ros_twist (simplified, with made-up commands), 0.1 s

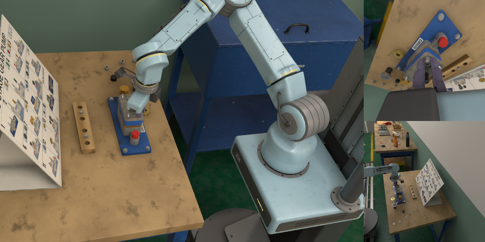R 483 -173 103, 1 -1 -100, 61 79 0, 12. Camera 821 788 1071, -32 -65 -69, -94 28 17

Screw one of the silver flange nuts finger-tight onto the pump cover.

twist: {linear: {x: 0.003, y: 0.004, z: -0.004}, angular: {x: 0.00, y: -0.01, z: -0.58}}
gripper: {position: 0.000}
